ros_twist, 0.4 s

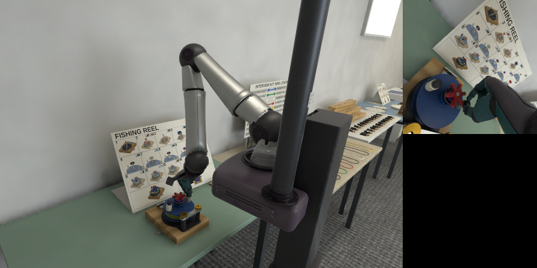R 354 16 124, -8 -28 -96, 96 -27 0, 3, tips 15 35 125, 16 62 126, 7 44 66, -10 42 59, -22 41 53. Base. Camera -248 729 732, 57 -74 -35, -78 -63 6

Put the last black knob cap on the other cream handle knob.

twist: {linear: {x: 0.000, y: 0.000, z: 0.000}, angular: {x: 0.00, y: 0.00, z: -0.02}}
gripper: {position: 0.008}
thumb: {thumb_x: -0.004, thumb_y: -0.024, thumb_z: 0.004}
index: {index_x: -0.002, index_y: 0.025, index_z: 0.004}
middle: {middle_x: 0.000, middle_y: 0.000, middle_z: 0.000}
ring: {ring_x: 0.000, ring_y: 0.000, ring_z: 0.000}
little: {little_x: -0.001, little_y: 0.000, little_z: -0.001}
cmd_vel: {linear: {x: 0.000, y: 0.000}, angular: {z: 0.000}}
